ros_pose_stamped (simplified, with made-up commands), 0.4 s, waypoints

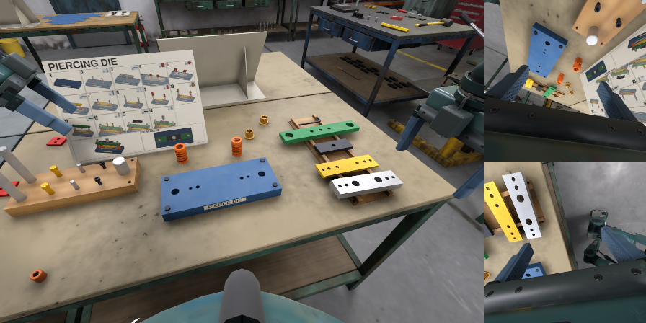R 389 -331 214, -1 0 -100, -97 -26 1, 110. L 496 354 247, 15 -52 -84, 87 47 -14, 110. Base. Head 0 43. Camera 112 0 481, 73 0 -68, 0 -100 0
right_pose: {position: {x: 0.3886, y: -0.3307, z: 0.2135}, orientation: {x: 0.793, y: -0.609, z: -0.001, w: 0.004}}
right_gripper: {position: 0.1100}
left_pose: {position: {x: 0.4962, y: 0.3536, z: 0.2466}, orientation: {x: 0.473, y: 0.834, z: -0.199, w: 0.201}}
left_gripper: {position: 0.1100}
base: {forward: 0.0000, left: 0.0000, turn_left: 0.000}
head: {pan: -0.001, tilt: 0.752}

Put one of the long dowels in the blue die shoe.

right_pose: {position: {x: 0.3886, y: -0.3307, z: 0.2142}, orientation: {x: 0.793, y: -0.609, z: -0.001, w: 0.003}}
left_pose: {position: {x: 0.4907, y: 0.4133, z: 0.2413}, orientation: {x: 0.584, y: 0.808, z: -0.046, w: 0.056}}
base: {forward: 0.0000, left: -0.0001, turn_left: 0.000}
